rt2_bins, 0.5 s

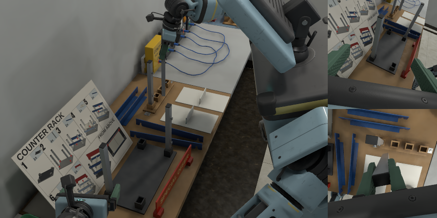R 466 -417 267, 26 3 -96, 13 -99 0, 22. L 551 266 264, 5 -91 -40, -100 -5 -1, 110. Base. Camera 294 826 986, 10 -78 -62, -99 -13 -1

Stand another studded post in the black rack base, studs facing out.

0 109 157 128 127 129 201 255 128 128 128 128 128 128 0 128 128 128
